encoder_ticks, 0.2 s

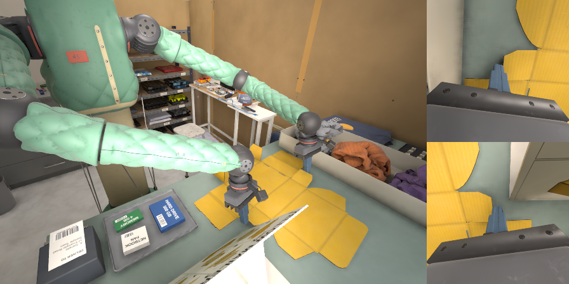R joints 80 -1 -109 70 73 -66 65, 805 242 25, 22 2 -97, 23 -97 4, 0. L joints 28 61 -34 86 60 -74 11, 763 631 25, 22 3 -98, -3 -100 -4, 0. Torso joints 761. Base. Camera 1095 -71 560, -71 47 -51, 55 83 0
2953,2032,813,2848,2874,1298,2793,0,2362,2738,1664,3027,2736,1206,2175,0,761,0,0,2048

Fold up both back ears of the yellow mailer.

2965,2039,792,2898,2777,1324,2888,0,2312,2762,1690,3075,2705,1301,2217,0,761,0,0,2048
